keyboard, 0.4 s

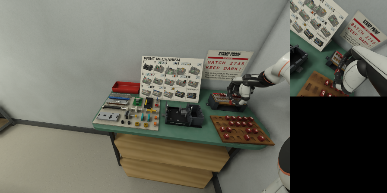R 481 411 497, -1 100 -2, 10 2 99, 4, tips 24 48 155, 25 84 157, 9 63 90, -15 60 80, -31 60 73. Base. Camera 535, 0 60 80, 100 0 0

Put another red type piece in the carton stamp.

> d4 f5 w93 e1 x4
